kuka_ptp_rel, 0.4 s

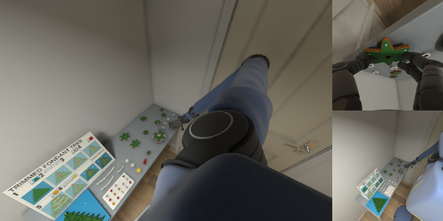R joints 53 95 -112 114 -1 -34 32, 443 -731 25, 48 -24 -84, 58 81 10, 59, tips 0 -42 170, 15 41 171, -15 38 169. Torso joints 896. Base. Head -55 43. Camera 100 -80 898, 42 -60 -68, -82 -57 0

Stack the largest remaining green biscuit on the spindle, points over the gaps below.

PTP_REL {A1 1.41, A2 4.22, A3 4.33, A4 5.33, A5 -6.65, A6 -1.33, A7 1.50}
GRIP(40.9)
SET_thumb({thumb_x 0.0, thumb_y 2.2, thumb_z -1.9})
SET_index({index_x 0.0, index_y -1.0, index_z -0.9})
SET_middle({middle_x 0.0, middle_y -1.4, middle_z -1.3})
